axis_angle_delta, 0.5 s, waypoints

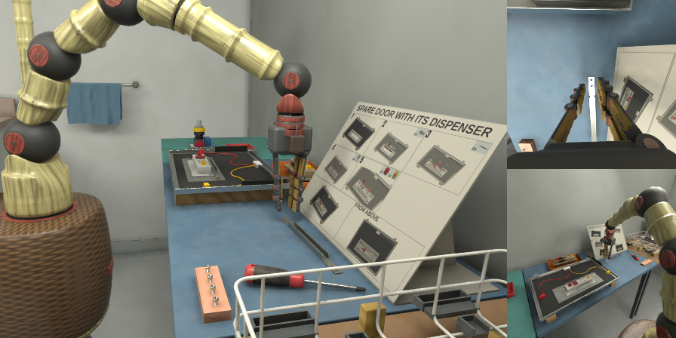R 654 -225 7, 0 0 -100, 99 14 0, 26. Camera 431 -1037 301, 17 95 -25, 99 -17 2

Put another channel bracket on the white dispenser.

position: 0.0 -0.1 -3.1; rotation: 0.02 -0.05 1.00 0.5
